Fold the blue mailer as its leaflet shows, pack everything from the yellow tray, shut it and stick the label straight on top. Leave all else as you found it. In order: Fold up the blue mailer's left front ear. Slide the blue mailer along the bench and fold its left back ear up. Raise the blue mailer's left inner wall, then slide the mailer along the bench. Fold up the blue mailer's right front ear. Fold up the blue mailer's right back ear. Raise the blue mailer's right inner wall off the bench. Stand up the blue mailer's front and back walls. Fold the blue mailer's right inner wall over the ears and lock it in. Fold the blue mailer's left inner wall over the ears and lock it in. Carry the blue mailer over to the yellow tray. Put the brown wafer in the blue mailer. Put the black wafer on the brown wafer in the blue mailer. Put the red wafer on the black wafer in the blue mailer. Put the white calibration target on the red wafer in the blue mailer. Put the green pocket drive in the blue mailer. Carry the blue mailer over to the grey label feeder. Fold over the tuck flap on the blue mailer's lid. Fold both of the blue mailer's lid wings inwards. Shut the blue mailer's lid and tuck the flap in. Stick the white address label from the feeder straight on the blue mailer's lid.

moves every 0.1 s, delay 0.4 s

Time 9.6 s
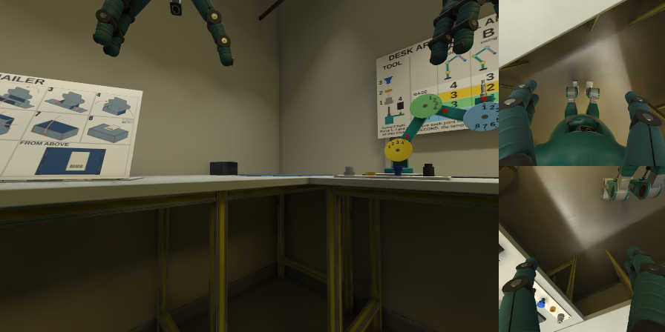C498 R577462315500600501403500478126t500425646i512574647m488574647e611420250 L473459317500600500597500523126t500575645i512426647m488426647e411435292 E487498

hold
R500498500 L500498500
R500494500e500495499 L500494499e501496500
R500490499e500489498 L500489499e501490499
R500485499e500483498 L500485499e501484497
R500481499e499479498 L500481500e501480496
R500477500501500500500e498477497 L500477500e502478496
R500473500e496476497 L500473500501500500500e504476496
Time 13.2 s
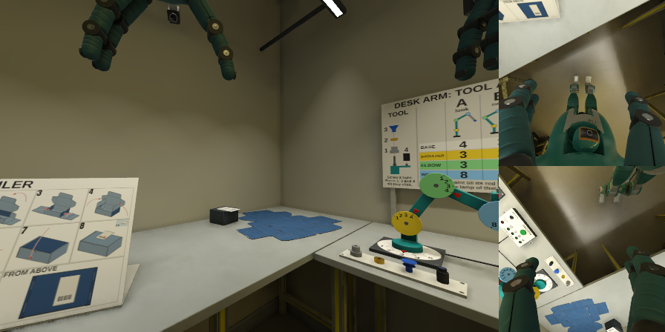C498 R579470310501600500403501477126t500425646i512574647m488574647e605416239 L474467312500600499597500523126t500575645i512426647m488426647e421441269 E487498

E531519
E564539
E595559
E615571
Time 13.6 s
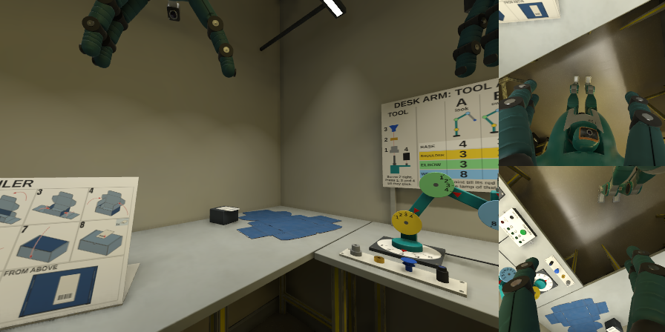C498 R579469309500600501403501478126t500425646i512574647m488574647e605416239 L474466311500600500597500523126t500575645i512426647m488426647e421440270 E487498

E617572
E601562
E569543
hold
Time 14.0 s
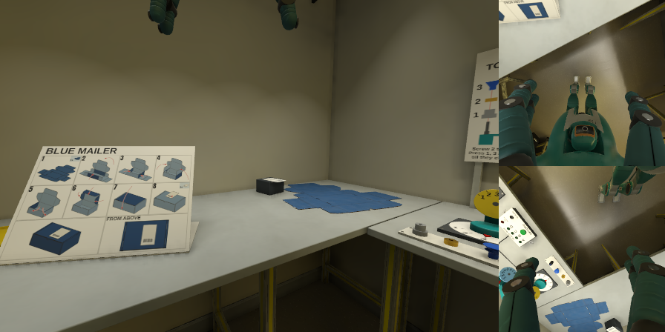C508 R597466283501600501400501506126t500425646i512574647m488574647e602413208 L498463314500600500600500494126t500575645i512426647m488426647e435437289 E503508

hold
hold
hold
hold
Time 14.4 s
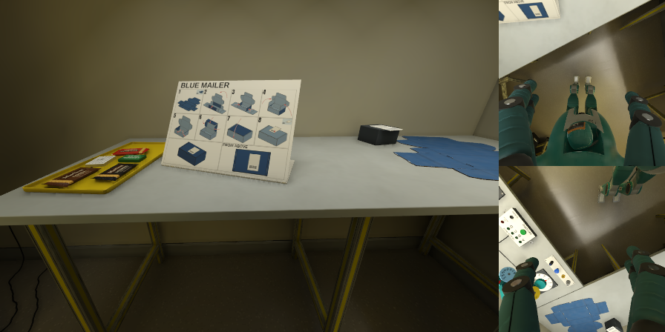C523 R609461238501600500411501545126t500425646i512574647m488574647e584408168 L531458307500600500589500455126t500575645i512426647m488426647e463432309 E527523

hold
Rt500501500i500499500m500499500 L499499500t500499500i500501500m500501500
R500498500t500509500i500491500m500491500 L499497500t500491500i500509500m500509500
R500496500t500512500i500488500m500488500e505503498 L500496500t500488500i500512500m500512500
Rt500511499i500489499m500489499 Lt500489500i500511500m500511500
Rt500508499i500490499m500490499 Lt500492500i500511500m500511500
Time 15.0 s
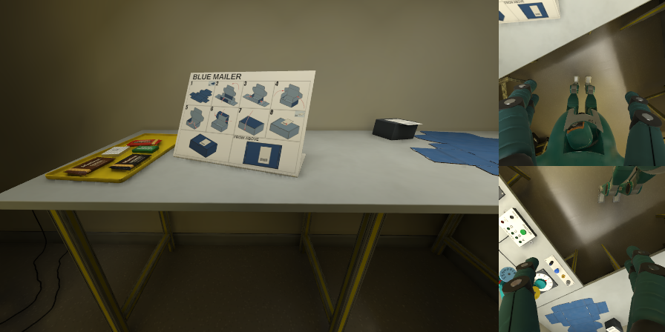C524 R610461235501600500412501548126t500425646i512574647m488574647e583408165 L533457306500600500588500452126t500575645i512426647m488426647e466432310 E529524

R500500500t500506500i500489500m500489500 Lt500494500i500511500m500511500
Rt500506500i500488500m500488500 Lt500494500i500504500m500504500
Rt500506500i500488500m500488500 Lt500494500i500504500m500504500
Rt500507500i500488500m500488500 L500499499t500502500
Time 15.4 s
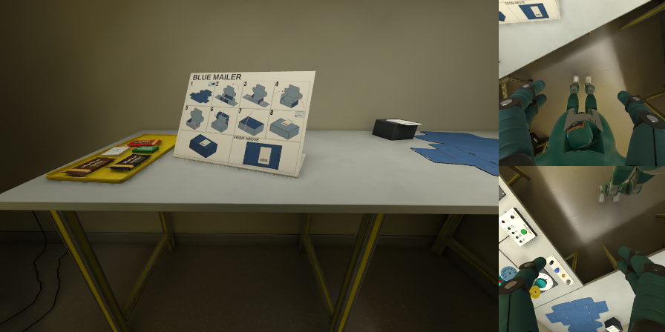C524 R610460235501600500412501548105t500438645i512560647m488560647e584409165 L533456306500600500588500452106t500562646i512439647m488439647e466431309 E529524

Rt500508500i500488500m500488500 Lt500494501i500510500m500510500
Rt500509500i500488500m500488500 L500499499t500497500i500501500m500501500
Rt500509500i500488500m500488500 Lt500492500i500505500m500505500
Rt500509500i500488500m500488500 Lt500500499i500496500m500496500
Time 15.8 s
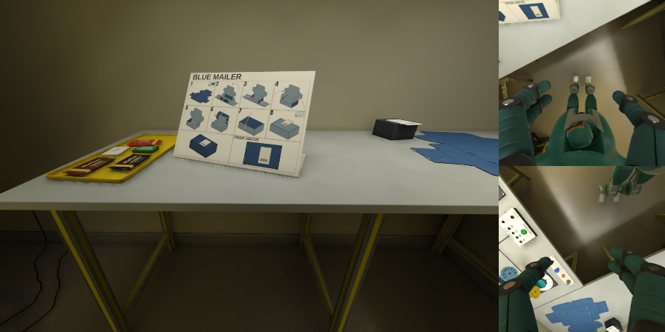C524 R610460235501600500412501548083t500446646i512546646m488546646e584408165 L533456306500600500588500452091t500555646i512447647m488447647e466431309 E529524

Rt500509500i500488500m500488500
Rt500512500i500488500m500488500
Rt500512500i500488500m500488500
Rt500512500i500495500m500495500
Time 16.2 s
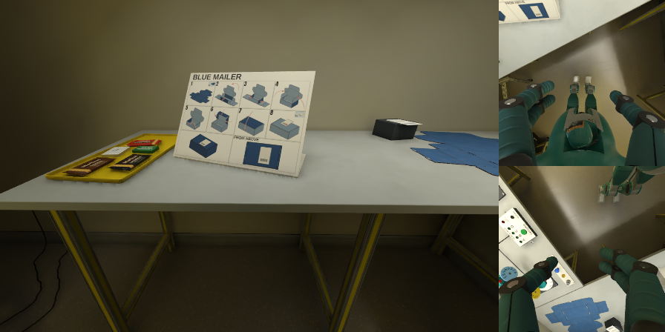C524 R610460235501600500412501548058t500456646i512532647m488532647e584408165 L533456306500600500588500452081t500550646i512452647m488452647e466431309 E529524

Rt500512500i500495500m500495500
Rt500512500 B501499500
Rt500504499i500495499m500495499 B503497501
Rt500502500i500499500m500499500 B508494503
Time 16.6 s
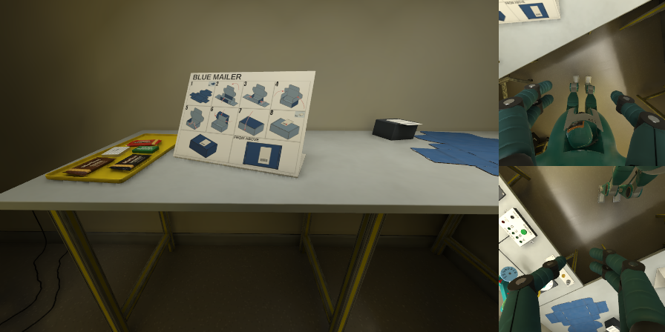C524 R610460235501600500412501548031t500470646i512518647m488518647e584408165 L533456306500600500588500452087t500553646i512448647m488448647e466431309 E529524

Rt500504499i500497499m500497499 B513490505
Rt500512496i500493497m500493497 B518487506
Rt500501500i500501500m500501500 B522483508
Rt500499501 B526480510
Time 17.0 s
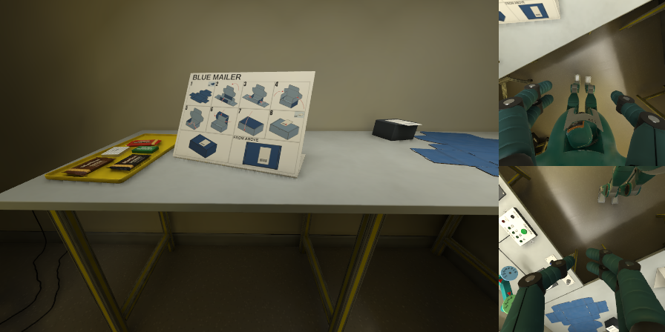C524 R610460235501600500412501548016t500481645i512514646m488514646e584409165 L533456306500600500588500452087t500553646i512448647m488448647e466431309 E529524

B530476511
B534474512
B538472513
B540470514
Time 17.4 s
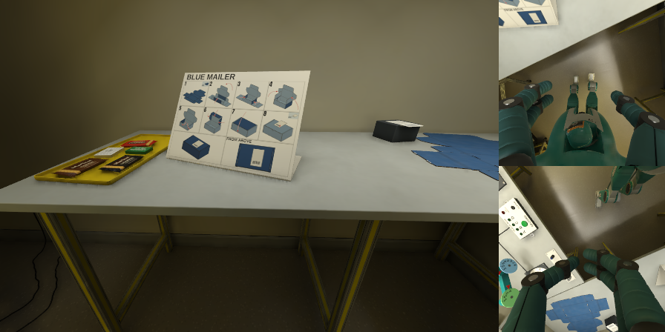C524 R610460235501600500412501548008t500486644i512511645m488511645e582408164 L533456306500600500588500452087t500553646i512448647m488448647e465431309 E529524

L500500501 B543467515
B545466516
B546465517
B548464518
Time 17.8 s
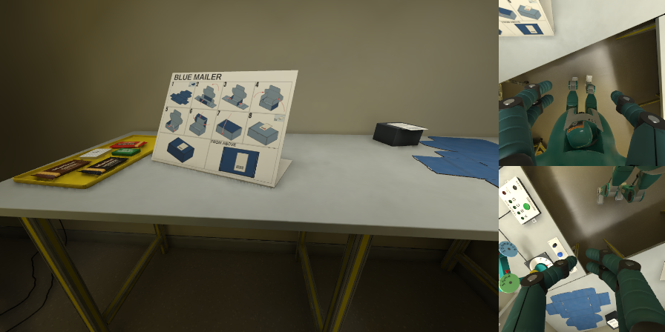C524 R610460235501600500412501548013t500484645i512514646m488514646e581408163 L533456306500600500588500452087t500553646i512448647m488448647e464431308 E529524

B549463518
B550462518
B550462517
B549463517
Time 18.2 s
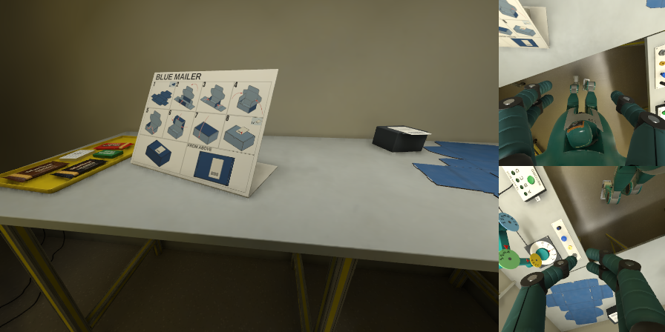C524 R610460235501600500412501548013t500484645i512514646m488514646e580408163 L533456306500600500588500452087t500553646i512448647m488448647e463431308 E528524

B548464517
B547465517
B544466516
B542467515
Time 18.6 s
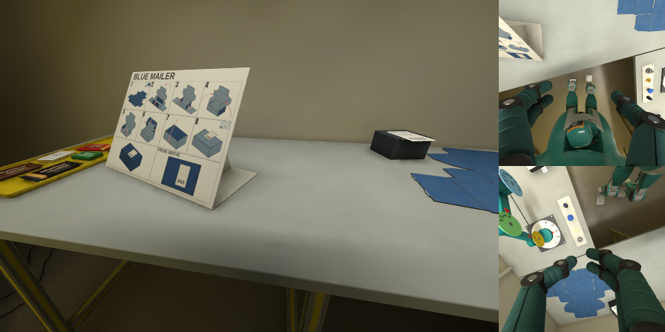C524 R610460235501600500412501548013t500484645i512514646m488514646e580408163 L533456306500600500588500452087t500553646i512448647m488448647e463431308 E528524

B539470514
B537472513
B533475512
B529478511
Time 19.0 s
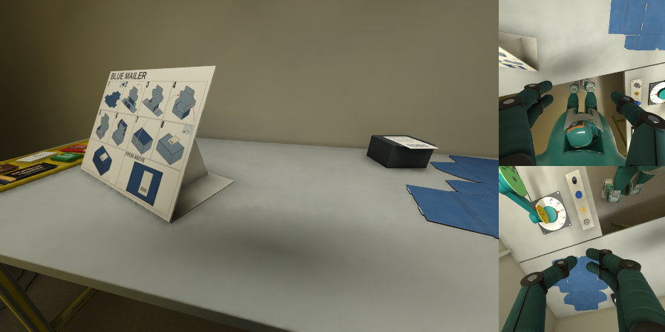C524 R610460235501600500412501548013t500484645i512514646m488514646e581408163 L533456306500600500588500452087t500553646i512448647m488448647e463431308 E528524

B525481509
B521484507
B516487506
B512491505
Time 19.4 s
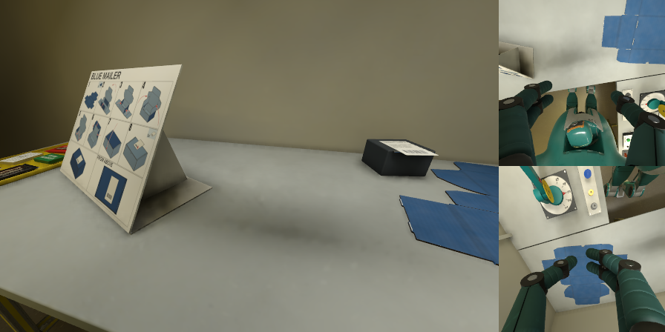C524 R610460235501600500412501548013t500484645i512514646m488514646e581408164 L533456306500600500588500452087t500553646i512448647m488448647e464431308 E528524

B507495503
hold
hold
hold
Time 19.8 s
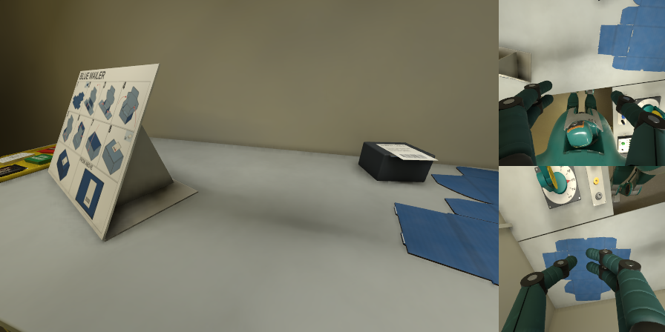C524 R610460235501600500412501548013t500484645i512514646m488514646e583408164 L533456306500600500588500452087t500553646i512448647m488448647e465431309 E528524

hold
hold
hold
hold
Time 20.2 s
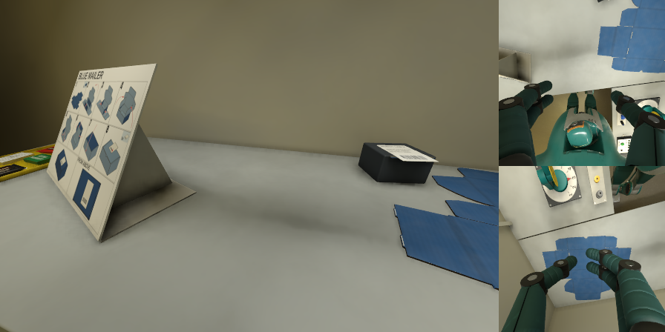C524 R610460235501600500412501548013t500484645i512514646m488514646e584409165 L533456306500600500588500452087t500553646i512448647m488448647e466431309 E529524

hold
E498500
E484502
E457506
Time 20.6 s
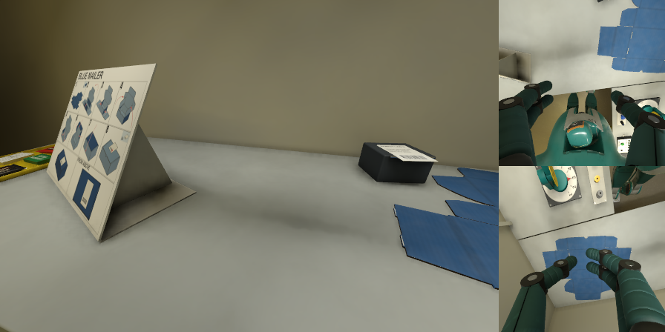C524 R610460235501600500412501548013t500484645i512514646m488514646e584408165 L533456306500600500588500452087t500553646i512448647m488448647e466431309 E528524

E425511
E394515
E370518
E355520
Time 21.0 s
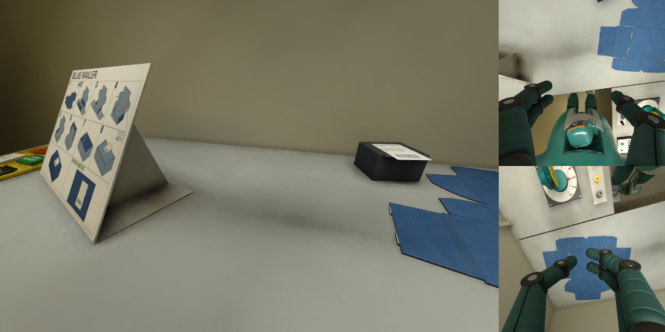C524 R609460239501600500411501545013t500484645i512514646m488514646e586408168 L530456307500600500590500455087t500553646i512448647m488448647e463431308 E526524

E349521
E355521
E371519
E396515
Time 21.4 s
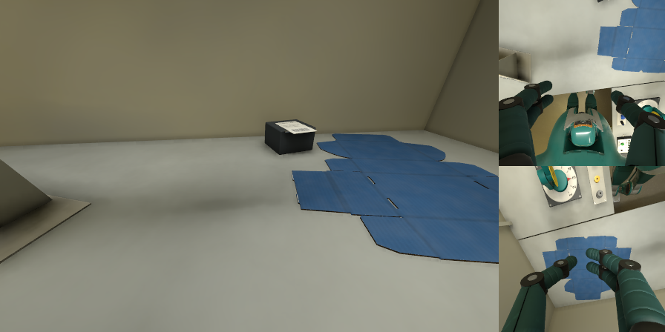C528 R594458288501600501400501500013t500484645i512514646m488514646e605407214 L493455313500600500600500500087t500553646i512448647m488448647e432430284 E500528

E429510
hold
hold
hold
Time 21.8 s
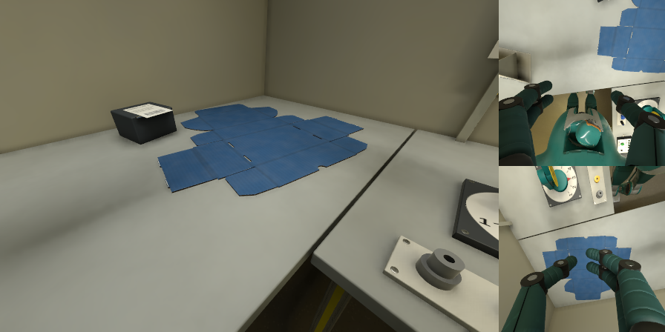C533 R544457333500600501418501443013t500484645i512514646m488514646e595405278 L446453295500600500582500558087t500553646i512448647m488448647e413428236 E465533

hold
hold
hold
hold
